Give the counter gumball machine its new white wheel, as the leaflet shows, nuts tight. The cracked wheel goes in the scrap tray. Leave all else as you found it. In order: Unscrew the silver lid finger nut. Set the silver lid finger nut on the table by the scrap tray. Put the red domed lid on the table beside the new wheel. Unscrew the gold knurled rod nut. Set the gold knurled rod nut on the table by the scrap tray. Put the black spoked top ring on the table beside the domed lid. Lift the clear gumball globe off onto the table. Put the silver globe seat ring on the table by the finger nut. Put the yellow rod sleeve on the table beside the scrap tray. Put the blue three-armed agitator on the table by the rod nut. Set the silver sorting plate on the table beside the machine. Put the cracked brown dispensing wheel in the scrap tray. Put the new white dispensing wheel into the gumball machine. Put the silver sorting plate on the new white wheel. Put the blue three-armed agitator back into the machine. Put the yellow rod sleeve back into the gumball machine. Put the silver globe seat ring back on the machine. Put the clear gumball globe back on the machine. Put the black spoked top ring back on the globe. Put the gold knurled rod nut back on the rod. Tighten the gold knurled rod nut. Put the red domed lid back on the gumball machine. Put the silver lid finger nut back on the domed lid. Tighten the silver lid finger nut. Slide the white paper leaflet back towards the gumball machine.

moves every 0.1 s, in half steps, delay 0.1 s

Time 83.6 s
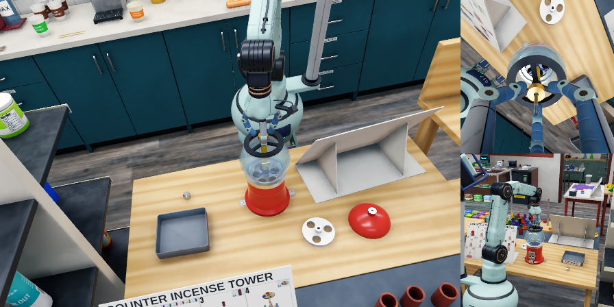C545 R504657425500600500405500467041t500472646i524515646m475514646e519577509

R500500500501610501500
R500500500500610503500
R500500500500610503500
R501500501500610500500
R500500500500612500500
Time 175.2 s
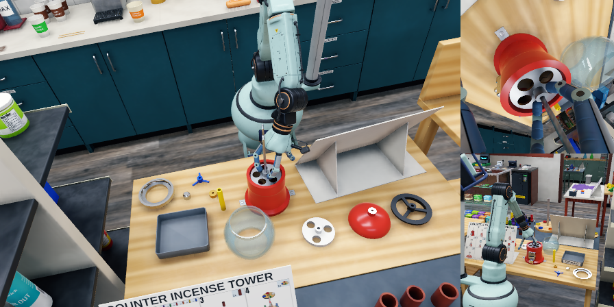C545 R507698427468591474429459443096t500382621i522512647m479512647e522579504

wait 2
Rt500501501i497498501m503498501
hold
Ri497498501
Rt500499499i497498500m504498500
Ri496498500m504498500
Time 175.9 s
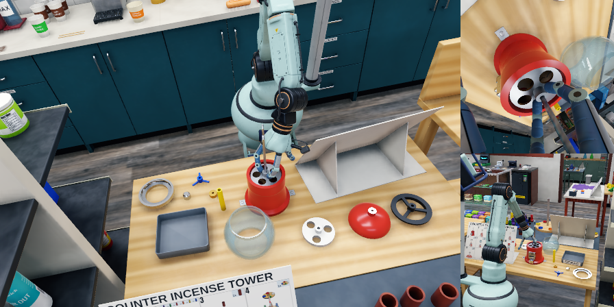C545 R507698427468591474429459443091t500382621i519511648m482511648e522579504

Ri496498499m505498499
Rt500500501i495498499m505497498
Rm505497498
hold
Rt500500499m505498499
Rt500501501
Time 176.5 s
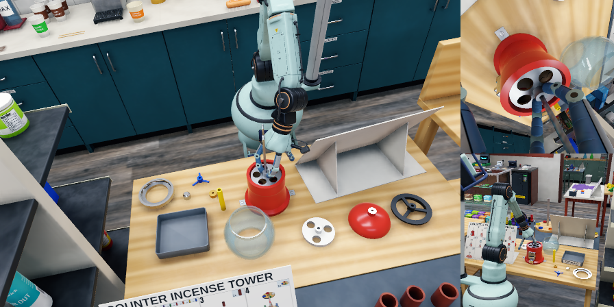C545 R507698427468591474429458443086t500385624i517509648m483509648e522579504

Rt500501501
R500498500
R500480500
R500458500
R501428501
R500406500
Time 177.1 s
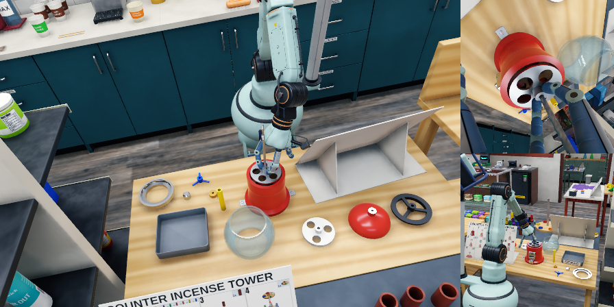C545 R507689427468591474429458443085t500386625i517509648m483508649e522577510

R500398500
R500402500503500500500
R499424499510500493500
R497446497514500485500
R497458497518500478500
